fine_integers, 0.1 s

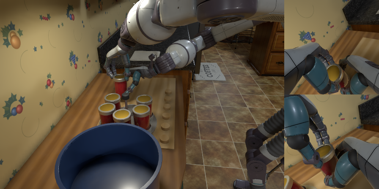R 777 303 65, 34 72 -60, 90 -43 -1, 58, tips 21 18 153, 29 97 155, 5 97 155. L 784 307 144, -2 3 -100, -98 19 2, 60, tips 22 -16 153, 34 -96 155, 9 -96 154. Base. Camera 312 1083 551, 36 -79 -50, -92 -40 -4
77717,30274,6546,-20736,-12963,-10272,5807,2118,1834,15320,2875,9708,15489,509,9654,15477,78368,30684,14372,-19938,24183,582,5979,2170,-1551,15324,3388,-9588,15463,904,-9551,15449,0,0,0

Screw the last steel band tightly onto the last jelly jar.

77623,30266,6762,-20710,-12994,-10288,4338,2395,4950,14682,2888,7642,15139,682,8423,15162,78561,30666,14468,-16726,26583,324,4511,2250,-3673,15045,3289,-8651,15343,899,-8591,15232,3,17,1
